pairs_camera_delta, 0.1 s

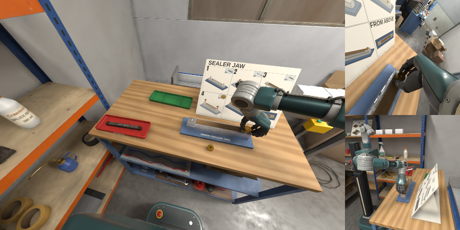R 344 61 526, 0 65 76, 99 9 -8, 26, tips 18 26 125, 21 68 125, 3 68 125, -13 64 122, -27 66 109. Base. Camera 518, 0 -66 -75

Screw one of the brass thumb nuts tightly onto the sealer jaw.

position x=+0 y=+1 z=-1 rotation rx=-0.1 ry=-18.7 rz=-21.9 grip=+10 thumb thumb_x=-2 thumb_y=-7 thumb_z=-1 index index_x=+0 index_y=+6 index_z=+0 middle middle_x=+0 middle_y=+5 middle_z=+0 ring ring_x=+0 ring_y=+8 ring_z=+0 little little_x=+0 little_y=+8 little_z=+0 | base forward=+0 left=+0 turn_left=+0.0
